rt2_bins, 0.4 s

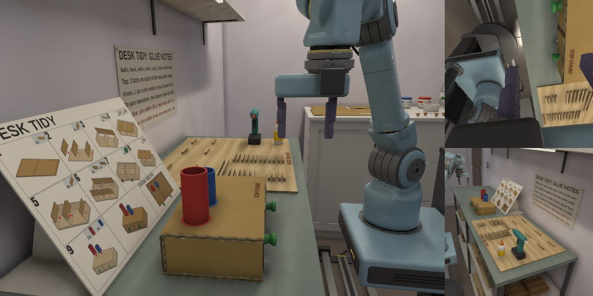R 312 415 1099, 0 0 -100, 100 3 0, 60. Base. Camera 378 915 1205, 18 -95 -26, -98 -18 -3

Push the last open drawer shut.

1 128 128 128 128 128 128 43 128 128 128
